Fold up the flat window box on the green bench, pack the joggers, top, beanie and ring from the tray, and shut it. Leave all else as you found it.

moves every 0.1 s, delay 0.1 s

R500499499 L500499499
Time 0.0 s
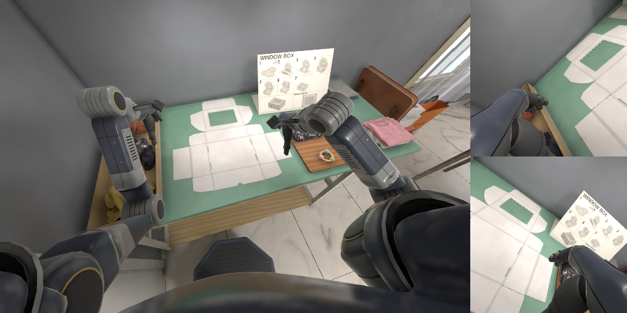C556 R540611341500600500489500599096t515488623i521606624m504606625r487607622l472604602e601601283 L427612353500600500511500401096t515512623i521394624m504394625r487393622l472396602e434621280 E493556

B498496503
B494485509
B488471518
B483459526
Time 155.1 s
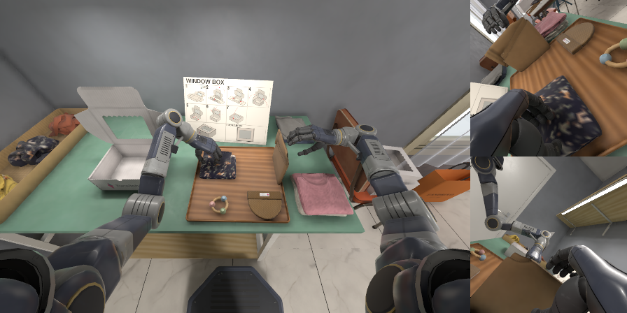C549 R558615358425567502433425502066t515506624i521587625m504587625r488588622l472590609e599598287 L471639362501600500400501503034t515476624i521429625m504426625r487425622l473423609e434614296 E500549

hold
hold
hold
hold
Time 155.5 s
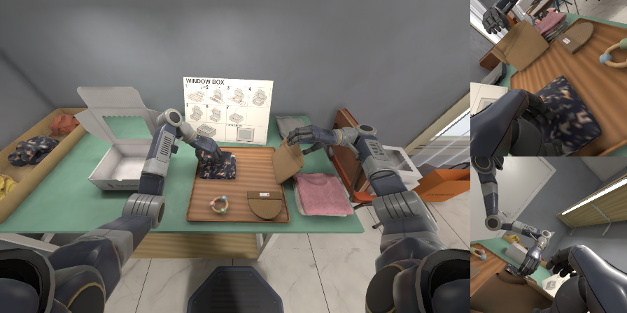C549 R558615358426567502433425502066t515506624i521587625m504587625r488588622l472590609e599598286 L471639362501600500400501503034t515476624i521429625m504426625r487425622l473423609e434614296 E500549

R494499499500500495500t500504500i500497500m500498500r500498500l500499500
R489500500500500489500t500506500i500495500m500495500r500496500l500496500
R487500500500500487500t500506500i500495500r500496500l500496500
R488501499499500488500t500505500i500495500m500495500r500495500l500496500
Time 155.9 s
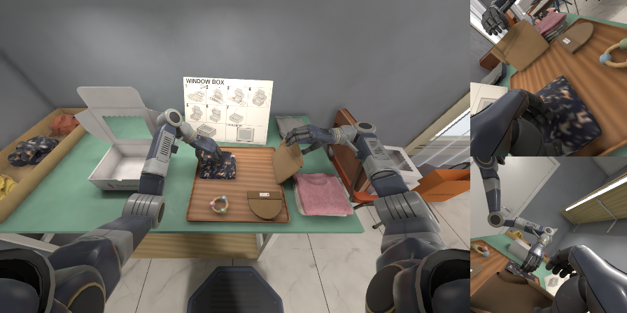C549 R556615359433574502426433502059t515510624i521584625m504584625r488585622l472586609e600597286 L470639362501600500400501503034t515476624i521429625m504426625r487425622l473423609e434614296 E500549

R488501499499500488500t500505500i500495500m500495500r500495500l500495500e506491500
R488501499500500488500i500495500m500495500r500495500
R488500500500500488500t499504500i500495500m500495500r500495500l500496500
R488501500500500488500t499504500i500495500m500495500r500495500l500496500
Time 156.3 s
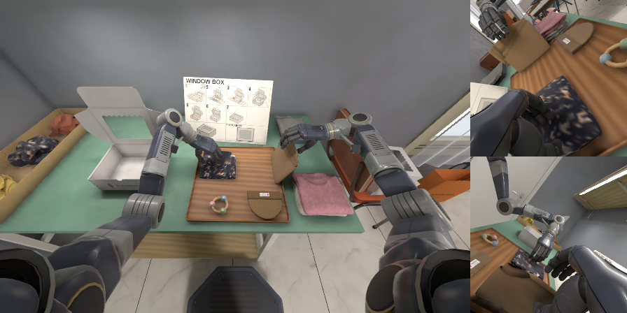C549 R551616359447585501415447503048t515515624i521577625m504578625r488579622l472580609e603593286 L470639362501600500400501503034t515476624i521429625m504426625r487425622l473423609e434614296 E500549

R489500499500500487500t500504500i500495500m500496500r500495500l500496500
R490500499500500487500t500504500i500495500m500496500r500494500l500496500
R491501499500500488500t500504500i500495500m500496500r500494500l500496500
R492501500500500488500t500504500i500495500m500496500r500494500l500495500
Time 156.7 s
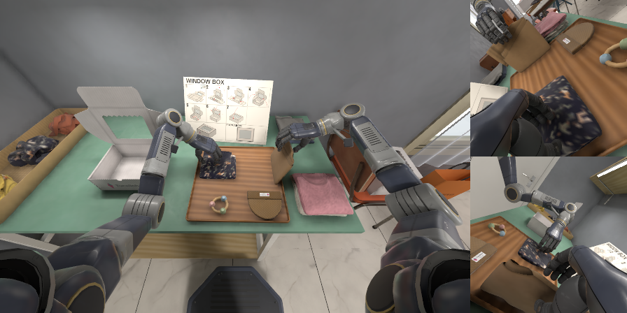C549 R548617359465594501407465503037t515520624i521571625m504572625r488572622l472575609e603589287 L471639362501600500400501503034t516476624i521429625m504426625r487425622l473423609e434614296 E500549

R492501499500500488500t500504500i500495500m500496500r500494500l500495500
R492500499500500488500t500504500i500495500m500496500r500494500l500495500e500485507
R493501499500500488500t500504500i500495500m500496500r500494500l500495500e499485508
R493500500500500488500t500504500i500495500m500496500r500494500l500495500e497486509
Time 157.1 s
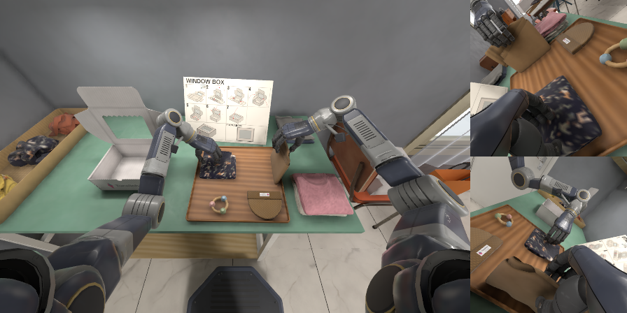C549 R545618359482598500402482503026t515525624i521565625m504567625r488564622l472569609e604584290 L471639362501600500400501503034t516476624i521429625m504426625r487425622l473423609e434614296 E500549

R494500500500500490500t500504500i500495500m500496500r500494500l501494500e497488508
R496499500500500493500t500504500i500495500m500496500r500494500l501494500
R497498499500500495500t500504500i500495500m500496500r500494499l500494500
R498499499500500496500t500499500i500499500m500496500r500494499l500494500
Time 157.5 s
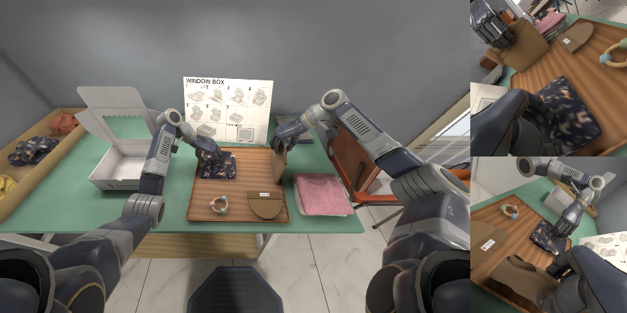C549 R544618359495600500400495503018t515528625i521559626m504562625r488557622l473561609e603579293 L471639362501600500400501503034t516476624i521429625m504426625r487425622l473423609e434614296 E500549

R499499499m500495500r500499499l500494500
Rm500495500l500494500
Rt500501500m500495500
Rm500495500
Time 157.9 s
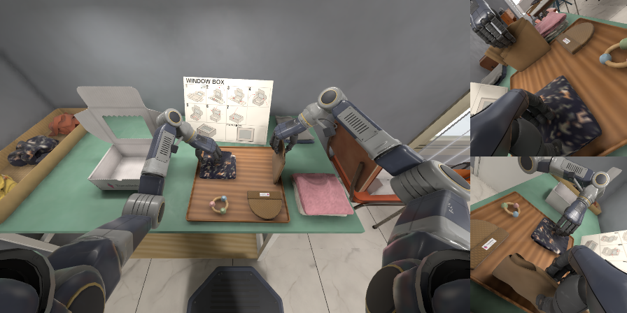C549 R544618359498600500400498503016t515526625i521559626m504556625r488555621l472554610e603579293 L471639362501600500400501503034t516476624i521429625m504426625r487425622l473423609e434614296 E500549

R499498499t500509498i500496499m500499499l501500500
R499490499t501518495i500492497m500499498r500499500l500501500
R499481500t502524493i499489496m500496497
R499476499i499489496m501493497r500498499
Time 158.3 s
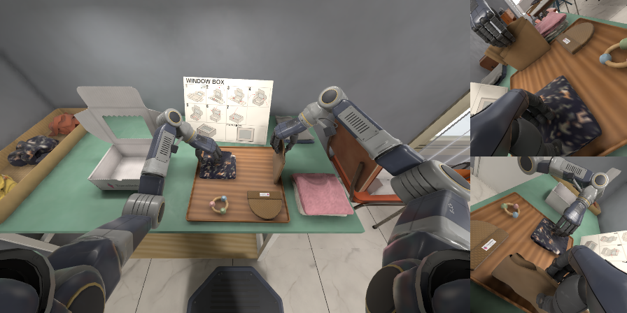C549 R544615359498600500400498503012t515530624i521557625m504556625r488555621l472553610e603577293 L471639362501600500400501503034t516476624i521429625m504426625r487425622l473423609e434614296 E500549

R499474499i499487495m501492496r500497499l500499500 L499502499
R500469499t501518494i499486495e499482505 L499494499
R500464500e498478506 L500485499
R499459499m500493497e497475506 L505479499500500502500t500503500
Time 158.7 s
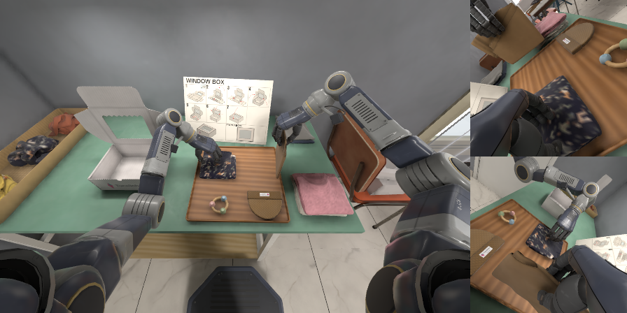C549 R544603359498600500400498503008t516533624i521556625m504555625r488553621l472553610e603570294 L470637361500600500400500503037t515479624i521427626m504426625r487425622l473423609e434613296 E500549

R499458497500501500500 L512480498500500505500
R502464492500507500500 L519486498501500508500
R505474488500513500500 L524494498501500510500
R507486486500516500500 L526497499500500511500
